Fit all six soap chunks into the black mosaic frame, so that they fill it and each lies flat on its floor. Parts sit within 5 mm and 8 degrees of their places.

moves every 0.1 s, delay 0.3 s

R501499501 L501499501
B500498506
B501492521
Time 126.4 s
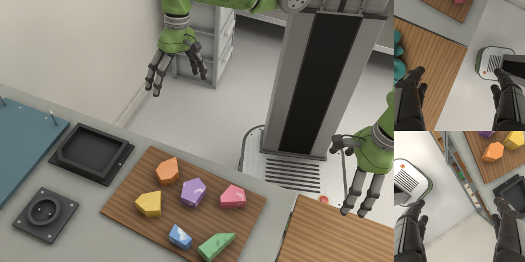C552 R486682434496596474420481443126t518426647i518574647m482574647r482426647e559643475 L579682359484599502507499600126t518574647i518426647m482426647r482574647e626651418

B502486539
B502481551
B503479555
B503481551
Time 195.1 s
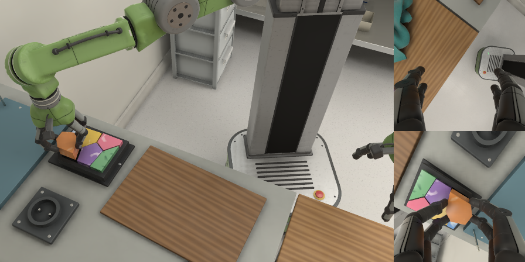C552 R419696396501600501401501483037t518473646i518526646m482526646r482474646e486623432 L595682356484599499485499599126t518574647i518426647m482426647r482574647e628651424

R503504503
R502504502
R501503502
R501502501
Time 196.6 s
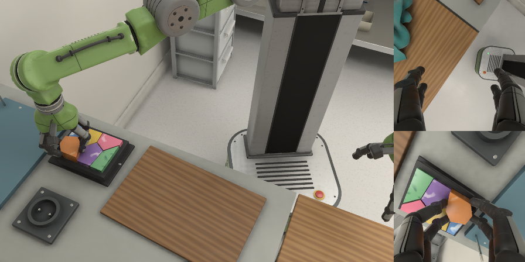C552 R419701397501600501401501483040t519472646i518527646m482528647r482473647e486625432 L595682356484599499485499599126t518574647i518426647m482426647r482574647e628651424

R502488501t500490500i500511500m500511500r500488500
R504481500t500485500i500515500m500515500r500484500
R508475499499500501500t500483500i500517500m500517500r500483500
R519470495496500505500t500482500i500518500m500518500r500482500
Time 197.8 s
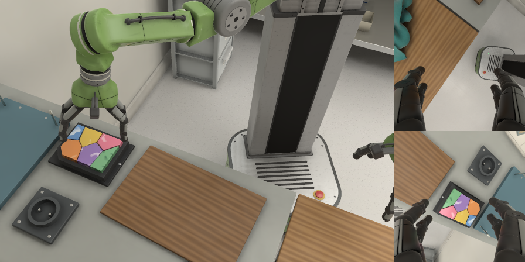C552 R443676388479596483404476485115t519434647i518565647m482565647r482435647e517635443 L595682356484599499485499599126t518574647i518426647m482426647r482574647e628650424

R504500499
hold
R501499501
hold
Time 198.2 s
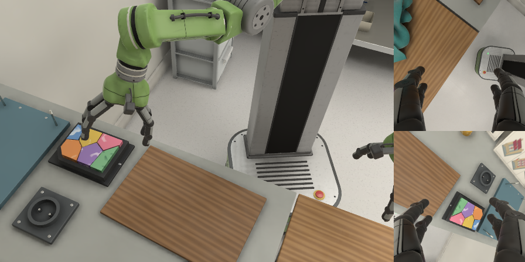C552 R454672384470592474407466488115t519435647i518565647m482565647r482435646e529638449 L595682356484599499485499599126t518574647i518426647m482426647r482574647e628650424

hold
hold
hold
hold
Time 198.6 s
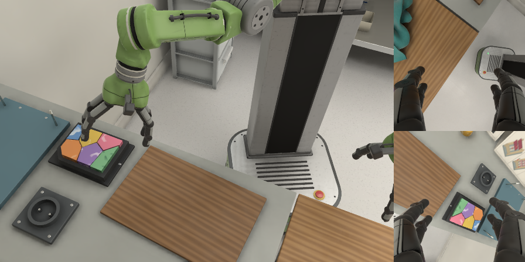C552 R454673383470592474407466488115t519435647i518565647m482565647r482435646e529638448 L595682356484599499485499599126t518574647i518426647m482426647r482574647e628650424

hold
hold
hold
hold
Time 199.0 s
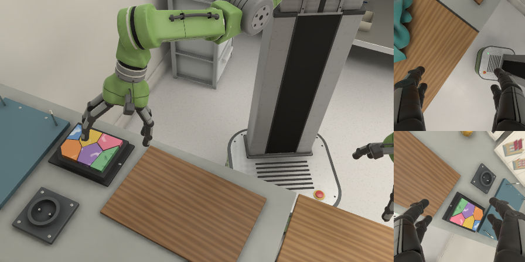C552 R454673384470592474407466488115t519435647i518565647m482565647r482435646e529638448 L595682356484599499485499599126t518574647i518426647m482426647r482574647e628650424

hold
hold
hold
hold
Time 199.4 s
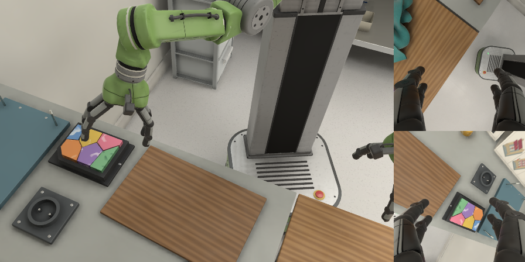C552 R454673384470592474407466488115t519435647i518565647m482565647r482435646e529638448 L595682356484599499485499599126t518574647i518426647m482426647r482574647e628650424

done
